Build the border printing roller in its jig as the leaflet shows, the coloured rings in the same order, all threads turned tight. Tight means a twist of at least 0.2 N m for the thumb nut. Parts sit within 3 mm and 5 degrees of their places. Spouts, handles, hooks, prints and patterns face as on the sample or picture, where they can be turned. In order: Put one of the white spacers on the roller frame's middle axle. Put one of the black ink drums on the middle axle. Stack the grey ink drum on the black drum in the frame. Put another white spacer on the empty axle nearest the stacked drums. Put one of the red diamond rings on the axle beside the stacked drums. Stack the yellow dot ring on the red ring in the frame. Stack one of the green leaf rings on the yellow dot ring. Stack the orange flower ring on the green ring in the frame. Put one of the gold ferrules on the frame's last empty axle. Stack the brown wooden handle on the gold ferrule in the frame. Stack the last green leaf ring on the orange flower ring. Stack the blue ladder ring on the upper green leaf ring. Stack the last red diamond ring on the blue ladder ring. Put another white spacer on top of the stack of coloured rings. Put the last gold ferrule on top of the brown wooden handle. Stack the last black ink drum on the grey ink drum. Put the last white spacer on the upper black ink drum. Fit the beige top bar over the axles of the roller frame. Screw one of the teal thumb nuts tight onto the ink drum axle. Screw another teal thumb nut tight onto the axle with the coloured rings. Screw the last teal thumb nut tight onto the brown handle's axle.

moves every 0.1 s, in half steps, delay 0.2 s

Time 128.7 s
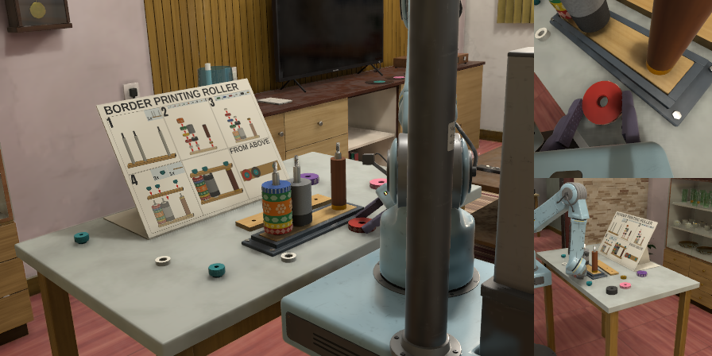C517 R544615552418557493491500600056e579505552

R484440458500440500500
R482438454500432498500
R484442452500428498500
R482442452498426500500
R480444454498428500500
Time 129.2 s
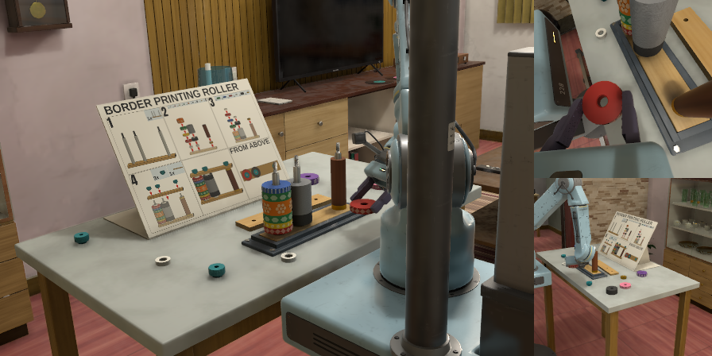C517 R540600542435558451440500580056e567493543

R478446458500428500500
R474446459500426500500
R469448465498428500500
R467450469498428500500
R466452475500428502500
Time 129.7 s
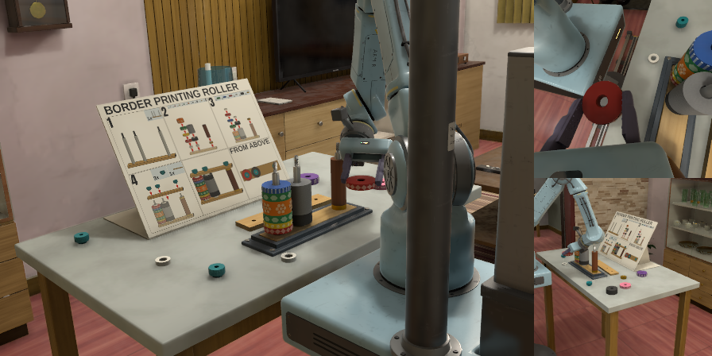C517 R534585530481558421403501523056e553484533

R464452477500428502500
R463456482498430500500
R461458486498430500500
R455460490500428500500
R453466492500430500500
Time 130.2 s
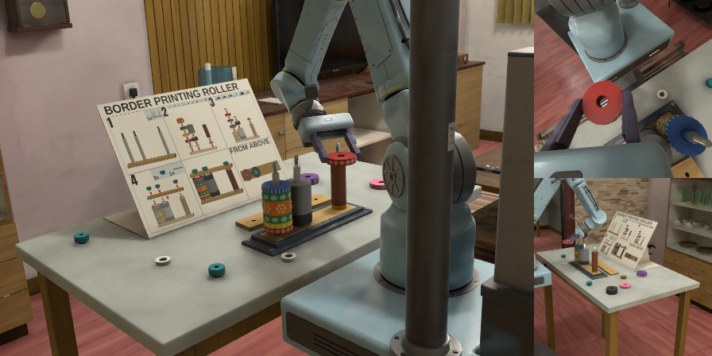C517 R524573525535557426410500456056e540480524

R450480497498434498500
R450494501498442498500
R459502504500458500500
R474506504500474500500
R485508505500484500500
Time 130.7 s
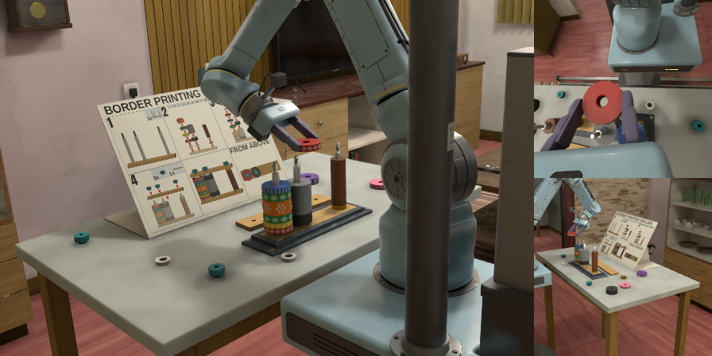C517 R512568525570557457448500415056e528482520

R490508503500490500500
R494504501500494500500
hold
hold
hold
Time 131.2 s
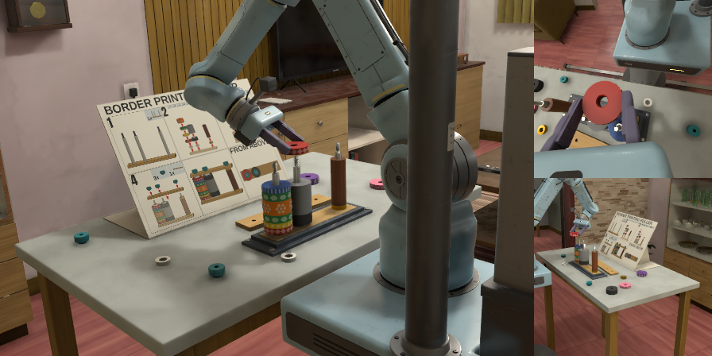C517 R509569525574557464456500410056e525483521

hold
R485502505
R469504509
R459512512
R459522512
R473530510
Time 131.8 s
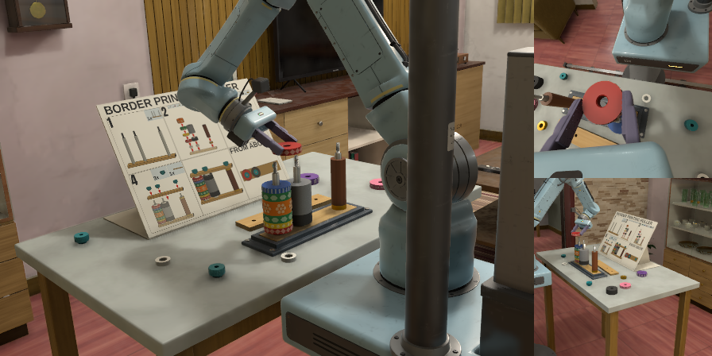C517 R503571527574557464456500410056e521486523

R490534503
R498532500
R500532500
R500534500e494520520
R500534500
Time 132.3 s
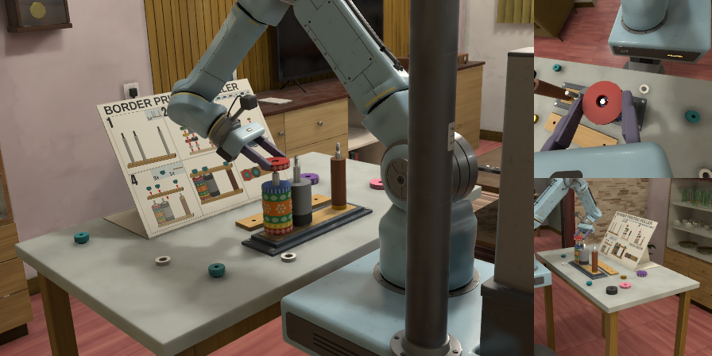C517 R500580528574557464456500410056e516492527

R500530500
R500522500
R500512500
R500504500
hold
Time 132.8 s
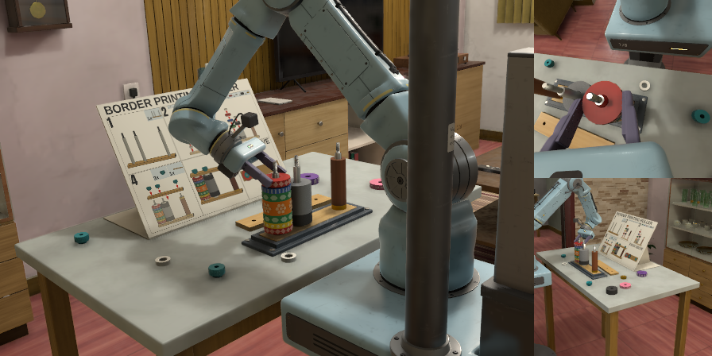C517 R499586528574557464456500410056e514496531

hold
hold
R500500500500500500514
hold
hold
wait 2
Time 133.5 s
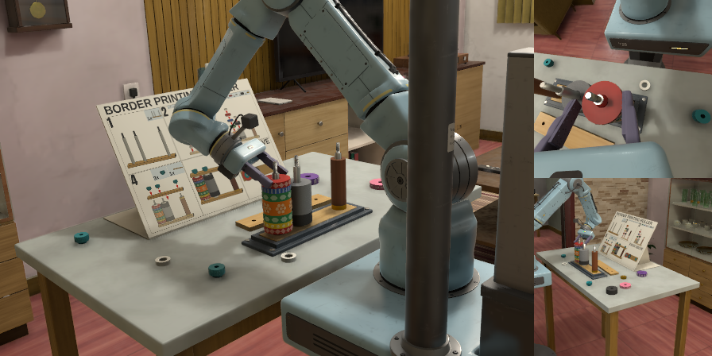C517 R500587528574557464456500410070e514496531

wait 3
R499498494
R493498491
R474498502
R456500518500504500500
R439504524502516504500
R432510520503530506500
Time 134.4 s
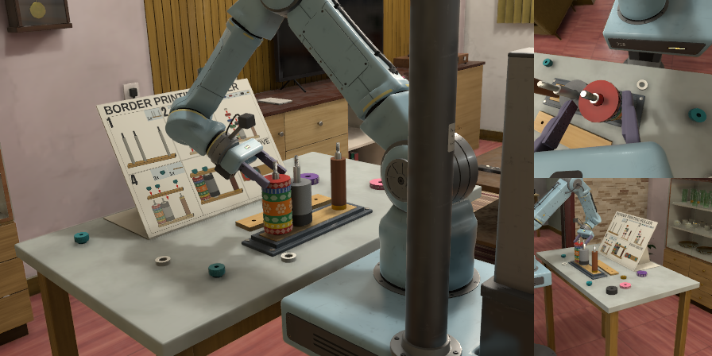C517 R495586528574557464456500410070e511498531

R433516506505540509500
R441522490507544509500
R447524483507546509500
R449524483507546509500
R453522484509546507500
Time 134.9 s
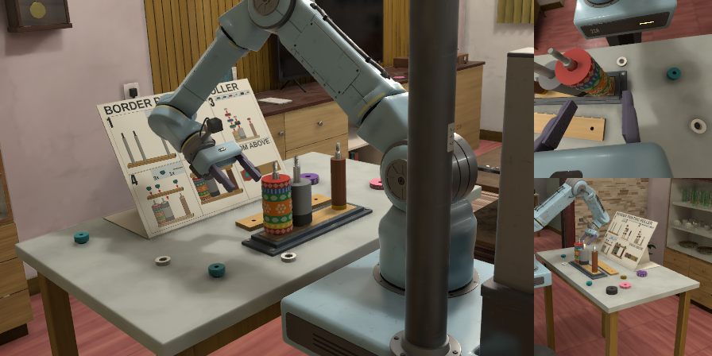C517 R478590530555563445429500429070e508505535

R454520482510546505500
R454518482510544505500
R455518484512544505500
R455520486512546505500
R453520486510546503500
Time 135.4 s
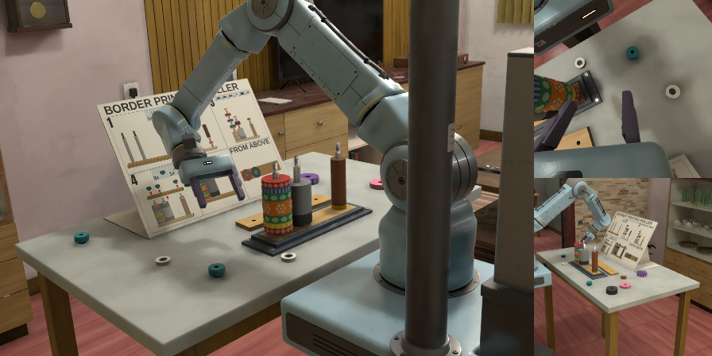C517 R465596525525571434406500465070e508504534

R453520486512544501500e497492490
R451522485512544501500e493492487
R451522489510542501500
R451524491510538499500
R462520496508530499500
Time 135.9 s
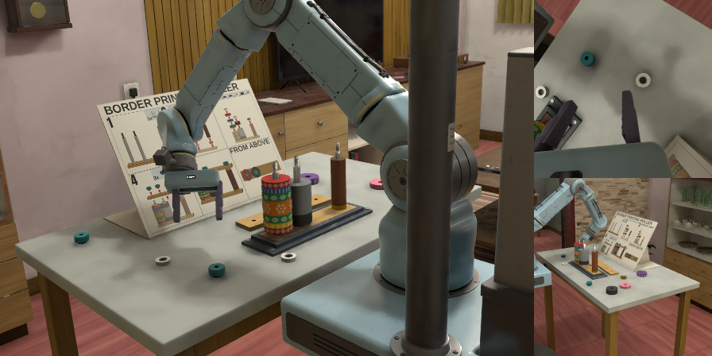C517 R452602521495578438400500508070e505502531

R474514500504520500500
R482510502504512500500
R488506503502506500500
R494502501
hold
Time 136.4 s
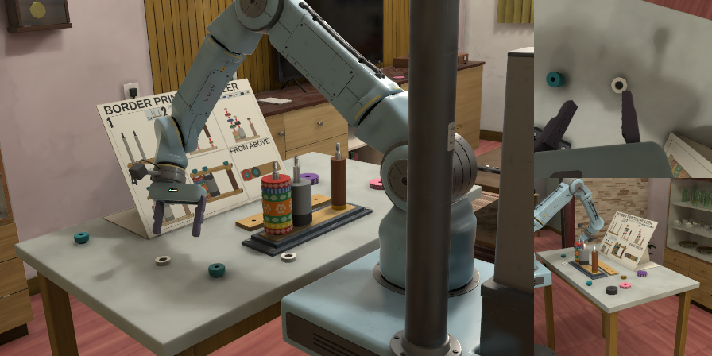C517 R443606520484582445404500529070e502503529

R500500500
hold
hold
R497516492500500498469
R496530484
R494540479
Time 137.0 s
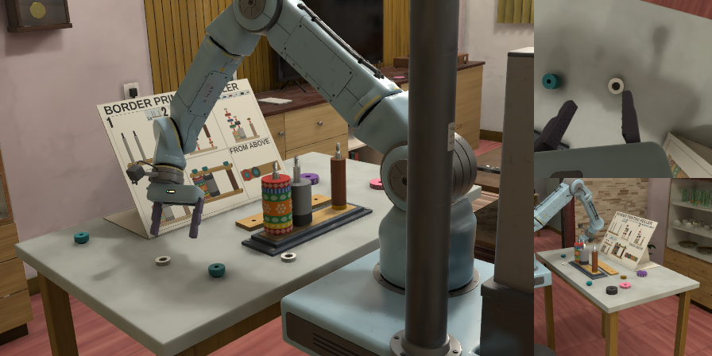C517 R443608520483581444404501529069e501504529

R496540482
R495534487
R497526492
R498514496
hold
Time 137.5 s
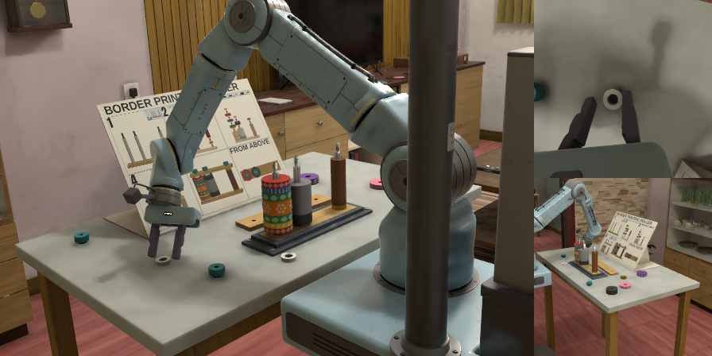C517 R442617515484582444404501529039e497510530

R502500500
hold
R500500500500500500486
hold
R500500500
hold
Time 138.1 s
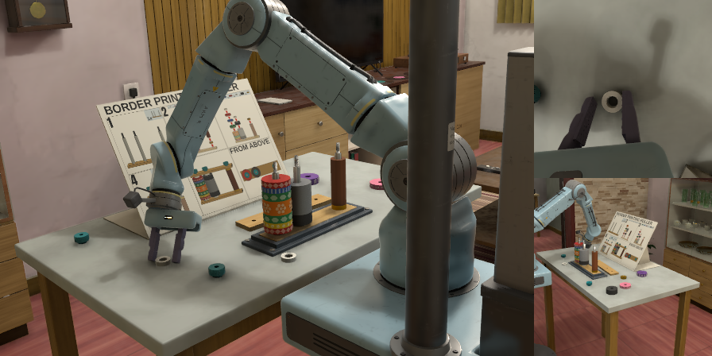C517 R442618515484582444404501529034e497510530

hold
hold
R508484503500502500496
R519468508500506500500
R541452514502510502500
R557442517500512500500
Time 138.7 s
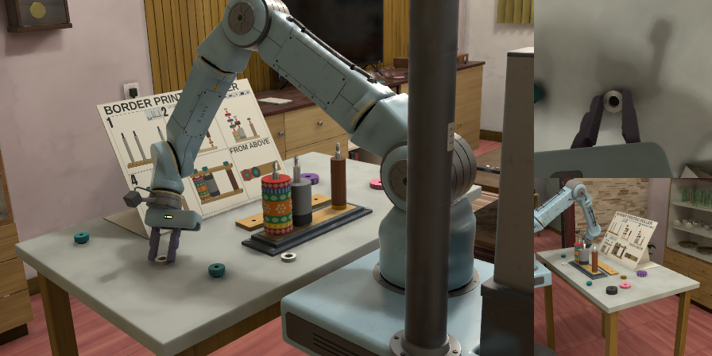C517 R443615516483582445405501531027e499507530

R568434523500516500500
R570434527500518500500
R570434527498518500500
R568430528498520500500
R564430528500518500500
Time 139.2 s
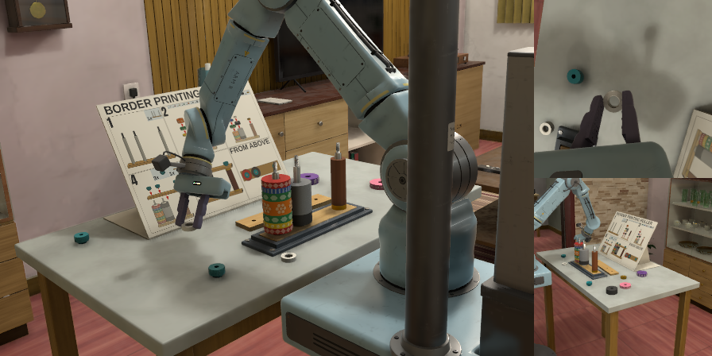C517 R460599522475582448410500544027e518489526

R566428526500518500500
R566430526500516500500
R566432526500512498500
R560442520500508498500
R551454513
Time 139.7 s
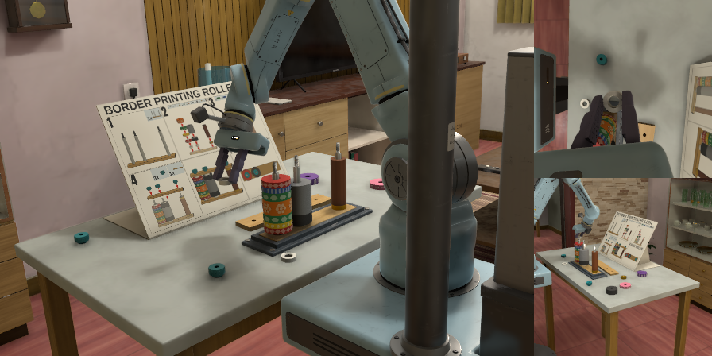C517 R478579529466582453419500559027e536476514

R539470508
R530484503
R518496498
R510502497
R504502498
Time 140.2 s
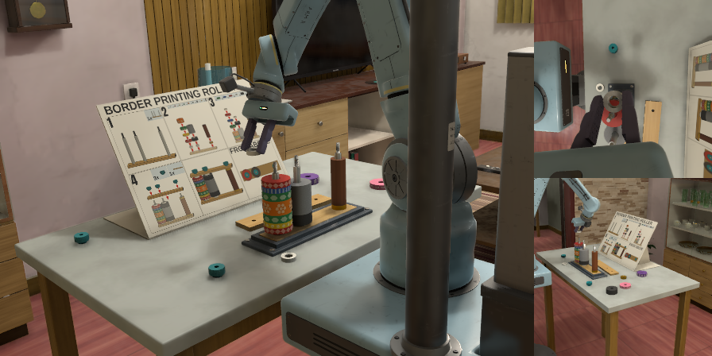C517 R489570532466582454420500561027e543472508

hold
hold
hold
hold
R515502507
R531506515
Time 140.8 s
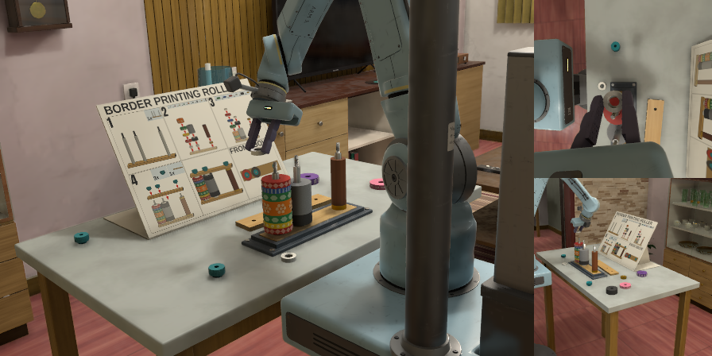C517 R490570532466582454420501561027e543472507

R536516520
R533528517
R519534510
R508534503
R500534500500500500500
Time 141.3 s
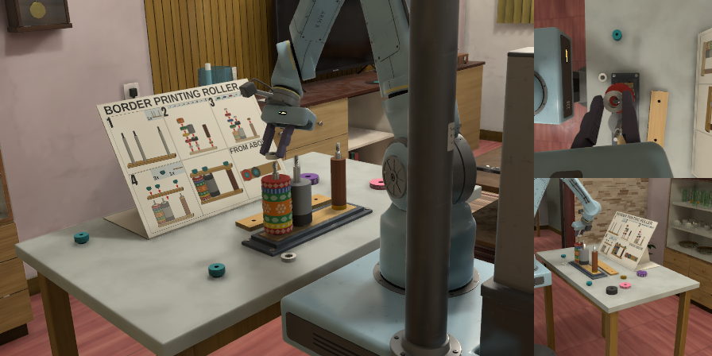C517 R498576535466582454420501560027e545473512

R500532500
R500528500
R500522500
R500512500
R500504500
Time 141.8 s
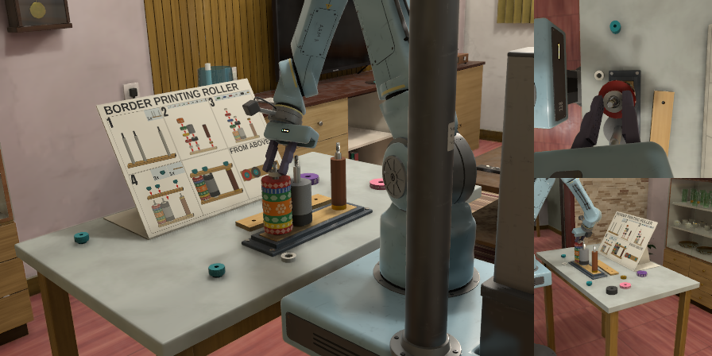C517 R498584535466582454420501560027e543476518

hold
hold
R500500500500500500515
hold
hold
hold
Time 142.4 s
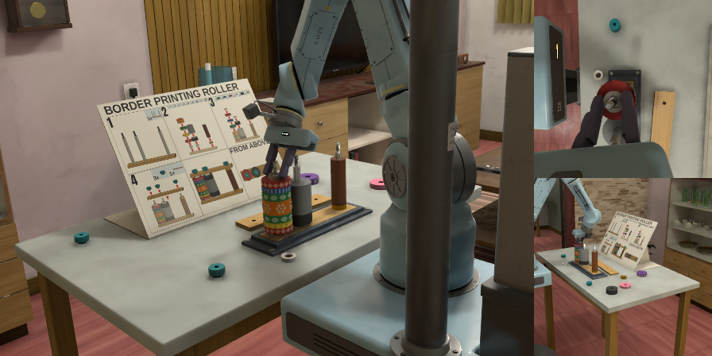C517 R498584535466582454420501560034e542476518

hold
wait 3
R493498505
R491494509
R500480516
R516462526
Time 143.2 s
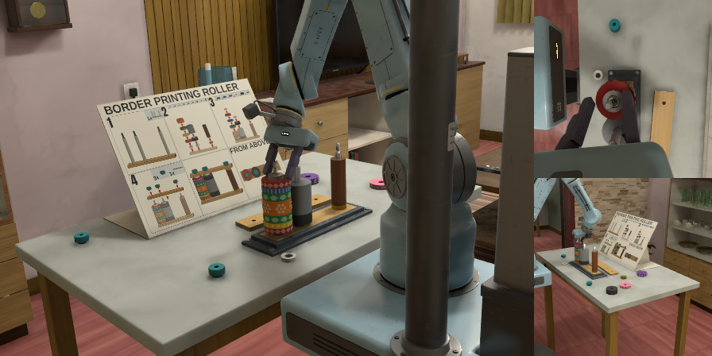C517 R497584536466582454420501560042e542477518

R532448545
R542448564e532496501
R551462581500502500500
R554486589500504500500
R551508593500508500500
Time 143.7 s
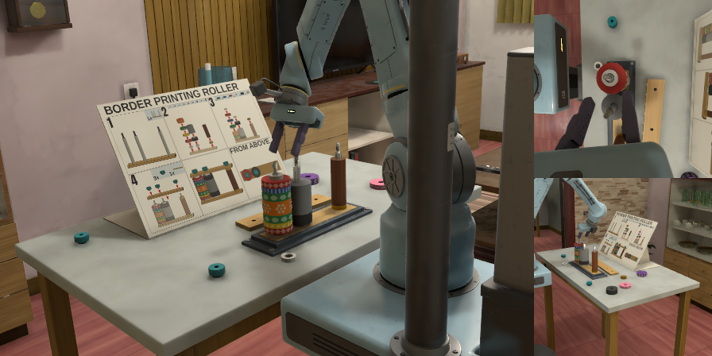C517 R504572548465582454421500561042e548476518

R549524593500512500500
R548538591500516500500
R548546589500518500500
R546552587500518500500
R542556582500518500500
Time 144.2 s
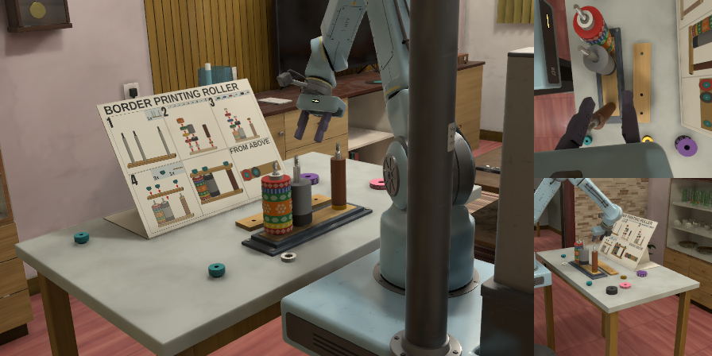C517 R518577574461582458427501569042e553486535

R543562580500518500500
R541564576502516500500
R541566576502516500500
R541564576500516500500
R540554566500512500500
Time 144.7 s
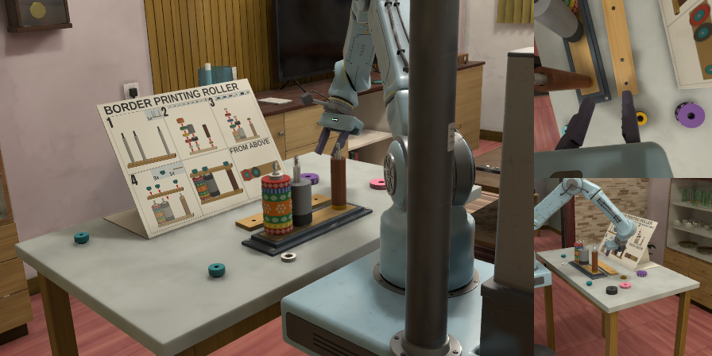C517 R530594596454582464439501579042e558502552

R535544556502508500500
R524530538
R516518524
R511508515
R509506511
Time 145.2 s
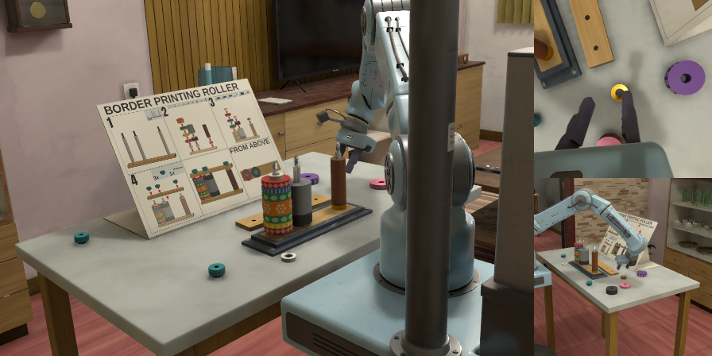C517 R539606611452581468446501584042e562516561

hold
hold
hold
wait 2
R492514495
R485530491
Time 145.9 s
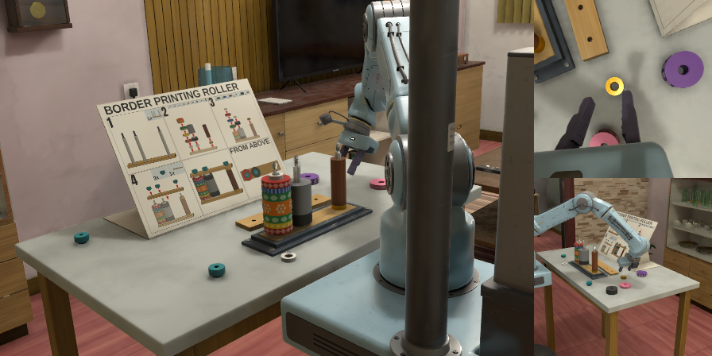C517 R541607613452582469446500584042e563517562

R483540490
R485542491
R489536493
R492524495
R496512498
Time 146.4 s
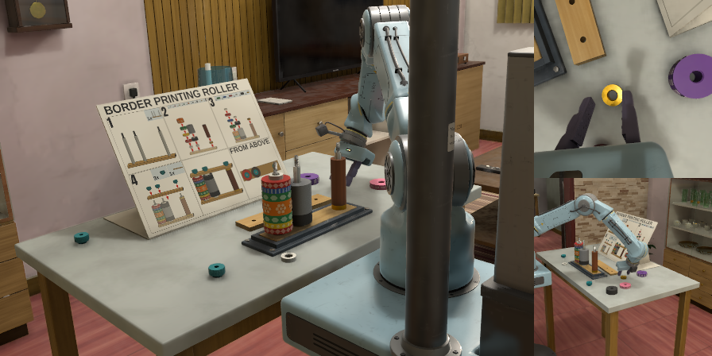C517 R537616610452582468446500584042e561521564

hold
hold
hold
R502500500500500500487
hold
R500500500
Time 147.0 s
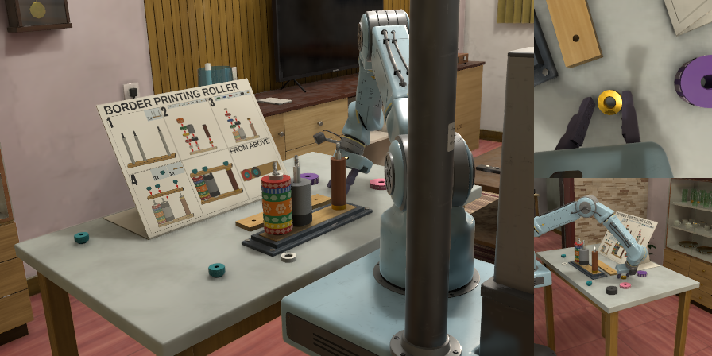C517 R536618610452582469446500584042e561522565

hold
hold
hold
R500500500500500500495
hold
hold
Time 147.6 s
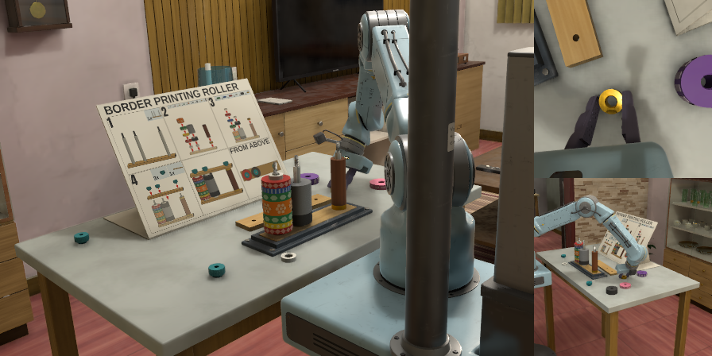C517 R536618610452582469446500584033e561522565

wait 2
R501484492
R500466482
R499444468
R496430457
R493418451e503424450
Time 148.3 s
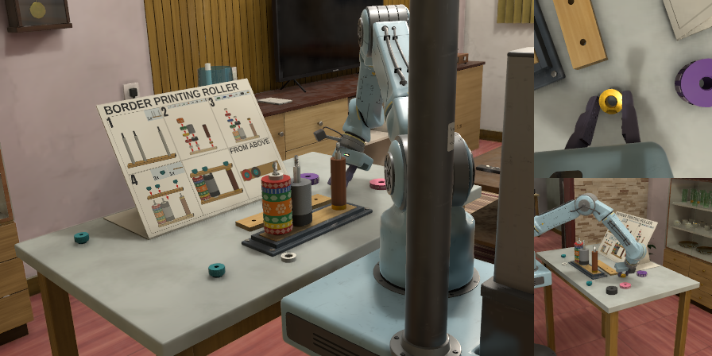C517 R536613607452582469446500584032e561515561

R489416449
R489414451
R487412451
R489412449
R491418449
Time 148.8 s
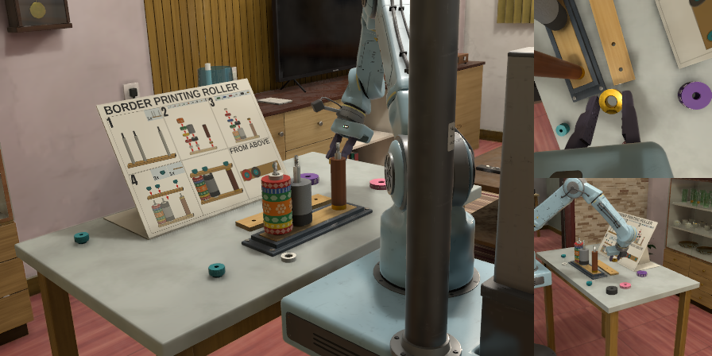C517 R534590594452582469446500584032e560494545

R495430451
R496444457
R499464466
R502482476
R505494484
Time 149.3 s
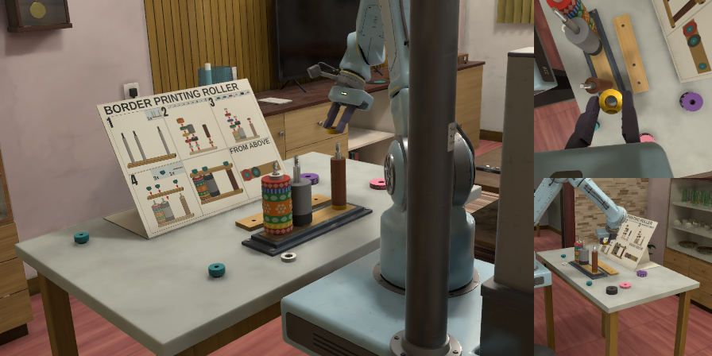C517 R532571581452582469446500584032e559481529

R505502490
R503502494
hold
hold
hold
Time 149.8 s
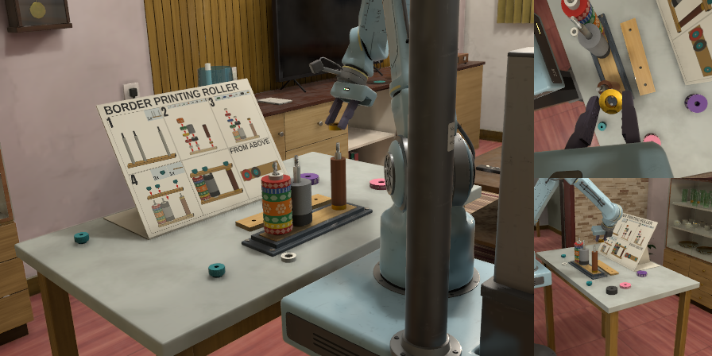C517 R533570577452582468446500584032e559480527

hold
R500502484
R499506466
R500516460
R499528466
R498534480
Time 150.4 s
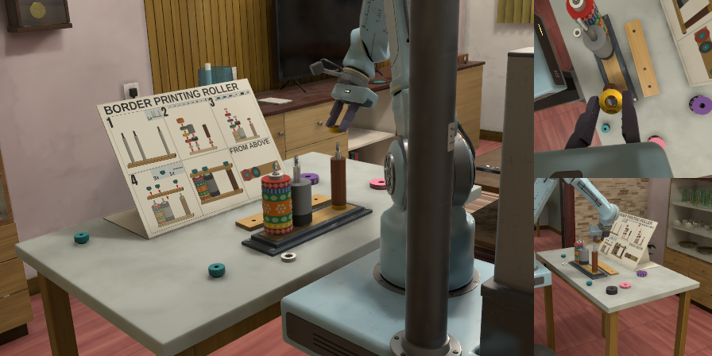C517 R533572572452582469446500584032e559478524

R501534492
R500534500
R500532500
R500530500
R500524500
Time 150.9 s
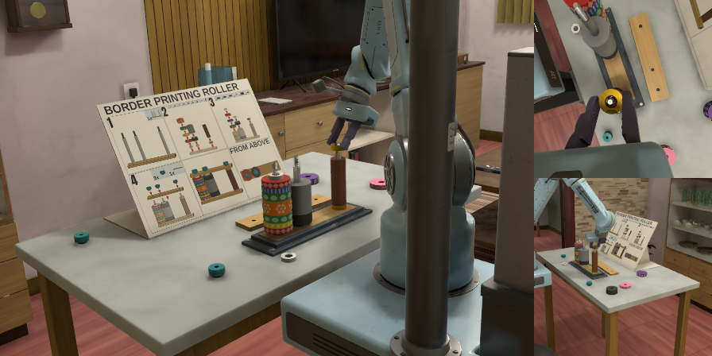C517 R533581569452582468446500584032e559481528

hold
R500504500
hold
hold
R500500500500500500513
hold
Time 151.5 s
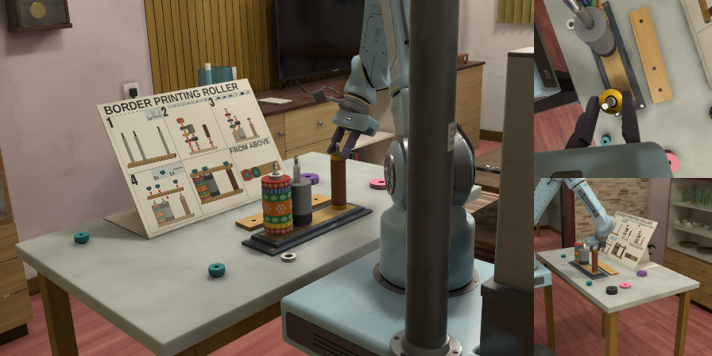C517 R533585569452582468446500584032e559482530

hold
hold
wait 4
R497498506500500500520
R497498512
R512498519
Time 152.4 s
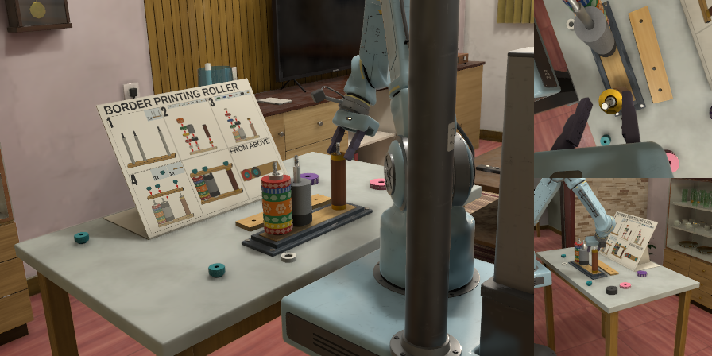C517 R533585569452582468446500584046e559482530

R536500525
R559510538
R572518547
R578526552
R579532554
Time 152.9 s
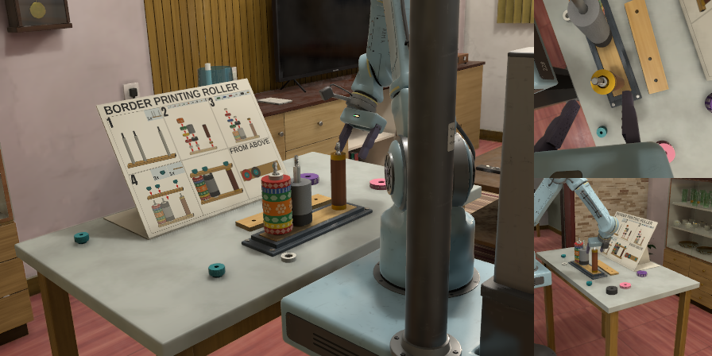C517 R541586577452582468446500584066e564487536

R579536556
R579534554e550550543
R579530552
R581530552
R579532554
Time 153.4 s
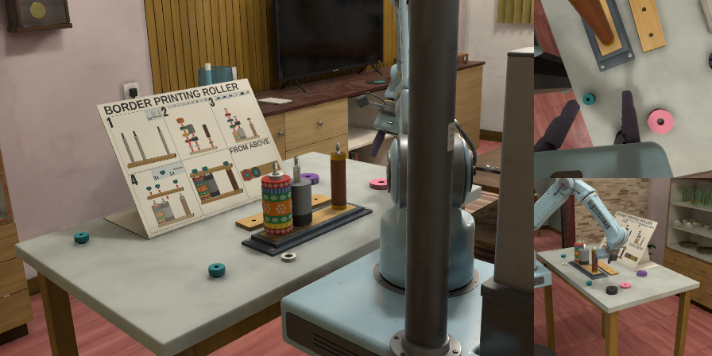C517 R563594591452582468446500584066e576500549

R578532552
R570530547
R555524537
R538520526
R525516516
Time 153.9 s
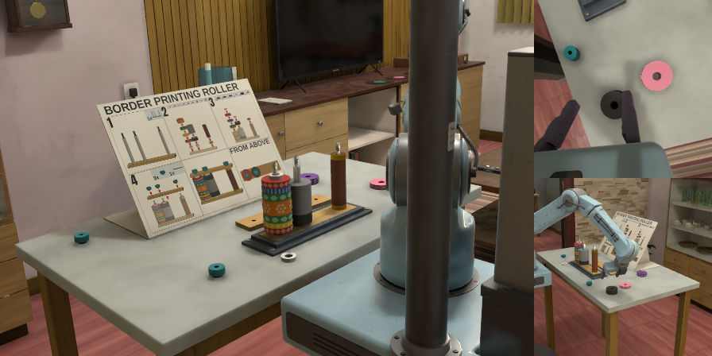C517 R584602605451581468446500584066e587516558

R511512509
R504508504
R500504502
hold
hold
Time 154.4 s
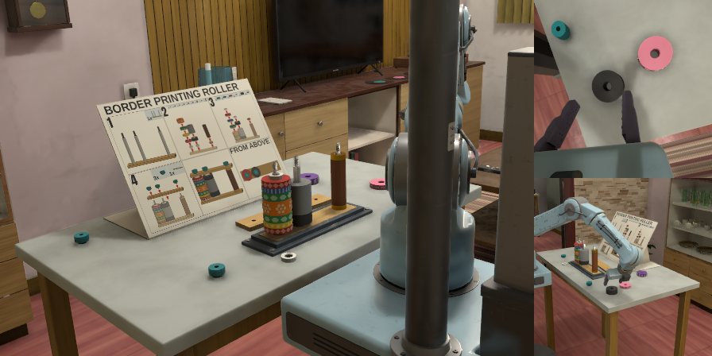C517 R588606609451582469446500584066e589521560

hold
hold
R492516495
R485530491
R481540488
R485540491
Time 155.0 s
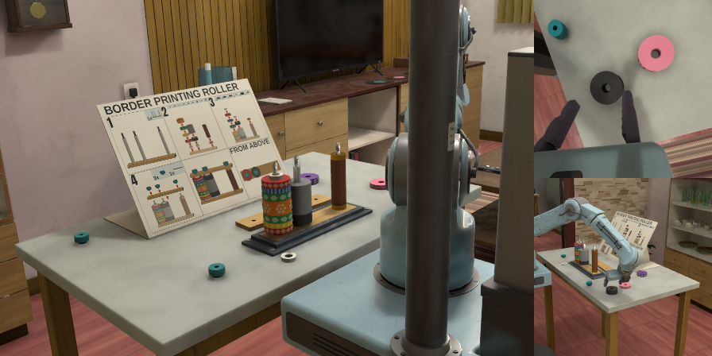C517 R587609608451582469446500584066e589522560

R489534493
R494524495
R496514498
hold
hold
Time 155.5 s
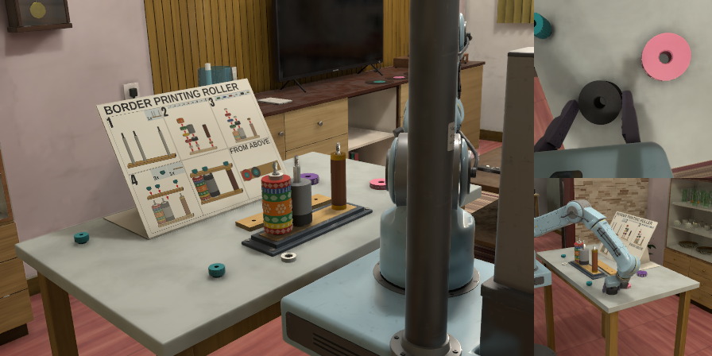C517 R584617606451582469446500584066e588524562

hold
R500500500500500500486
hold
hold
hold
hold
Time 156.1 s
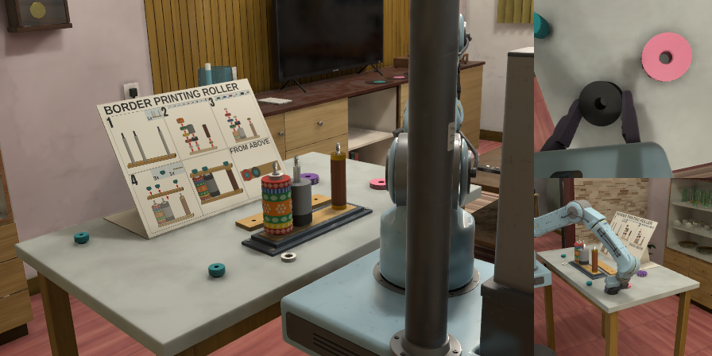C517 R584617606451582469446500584055e588524562

R500500500500500500495
hold
hold
R493484493
R482464482
